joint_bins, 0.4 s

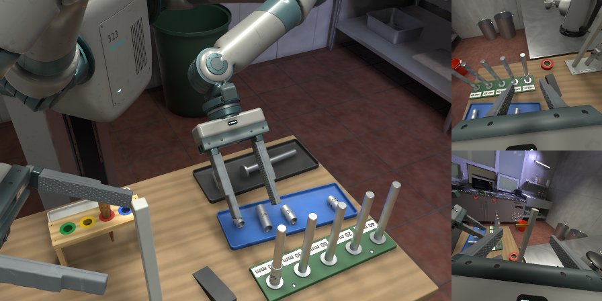R joints 141 19 95 131 91 115 -164, 411 -536 305, 93 28 -24, 31 -94 10, 128. L joints 103 -4 -99 112 -131 65 -94, 521 -274 134, 53 -52 -67, -71 -71 0, 69. Torso joints 577. Camera 652 -813 728, -25 72 -64, 94 33 1

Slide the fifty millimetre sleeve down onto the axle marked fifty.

128 128 128 128 128 128 128 255 132 132 131 138 129 133 132 137 128
